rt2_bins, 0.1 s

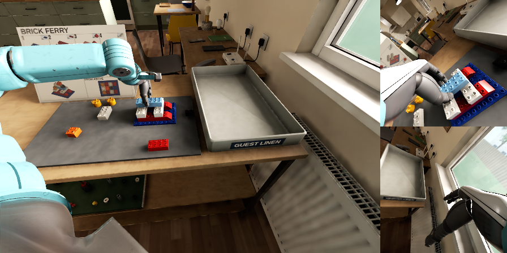R 465 -114 350, 0 0 -100, 100 0 0, 96, tips 15 -12 123, 21 106 124, 4 106 125. L 503 450 82, 1 0 -100, -78 -63 -1, 26, tips 15 -25 124, 21 -65 126, 4 -66 125. Base. Camera 196 46 427, 58 40 -71, 56 -83 0

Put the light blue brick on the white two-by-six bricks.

0 128 128 128 128 128 128 0 128 128 128 128 128 128 128 128 128 128 129 127 128 128 128 226 128 128 128 128 128 128 128 128 128 128 128 128
